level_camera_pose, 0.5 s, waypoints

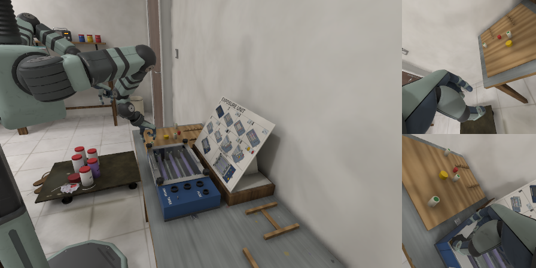R -244 464 931, 1 100 0, 80 0 60, 24, tips 12 14 104, 12 65 105, 6 37 62, -8 34 55. L -512 334 1123, 0 100 0, -62 0 -78, 23, tips 13 -15 105, 13 -64 105, 5 -37 62, -8 -34 55. Base. Camera 1376, 2 42 91, 100 -4 0
R439616483501600500580500560024t500500500i500500500m500500500r500500500 L372584531500600500438500422023t500500500i500500500m500500500r500500500 B500500500

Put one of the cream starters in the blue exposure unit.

R437625503t500500501m499500499 L372584531500600501438501422022r500500499
